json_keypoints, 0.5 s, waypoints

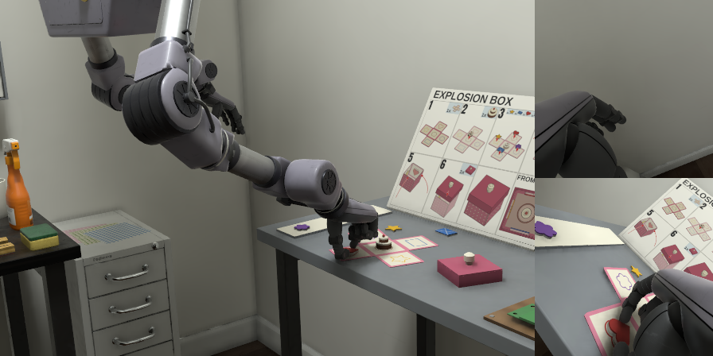R 248 -369 2, 17 0 -99, 98 14 16, 12, tips 16 27 108, 22 64 110, 5 44 64, -12 42 57, -28 40 52. L 592 425 106, 0 0 -100, -100 0 0, 96, tips 15 12 123, 26 -105 124, 5 -106 125, -16 -106 122, -40 -102 103. Base. Camera -744 -1241 478, 65 72 -24, 73 -68 -5
{"right": {"points": [227.9, -369.6, 119.9, 232.2, -371.5, -1.0, 263.6, -366.9, 4.3], "thumb": [15.7, 26.9, 107.6], "index": [22.4, 63.9, 110.4], "middle": [5.0, 44.3, 64.3], "ring": [-11.7, 42.1, 57.3], "little": [-27.6, 39.7, 52.3]}, "left": {"points": [592.3, 424.6, 226.3, 534.3, 424.5, 106.3, 650.3, 424.6, 106.3], "thumb": [15.0, 12.0, 123.1], "index": [25.9, -105.4, 124.4], "middle": [5.0, -106.2, 125.3], "ring": [-16.1, -106.3, 121.7], "little": [-39.7, -102.0, 103.2]}, "base": [0.0, 0.0, 0.000]}

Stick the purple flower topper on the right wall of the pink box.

{"right": {"points": [233.1, -352.5, 152.2, 232.6, -355.6, 30.7, 270.9, -348.0, 36.7], "thumb": [15.6, 20.7, 108.1], "index": [23.0, 70.3, 109.9], "middle": [5.0, 43.8, 67.3], "ring": [-11.7, 41.6, 59.8], "little": [-27.6, 39.2, 54.8]}, "left": {"points": [592.4, 424.6, 226.5, 534.4, 424.5, 106.5, 650.4, 424.6, 106.5]}, "base": [0.0, -0.1, 0.000]}
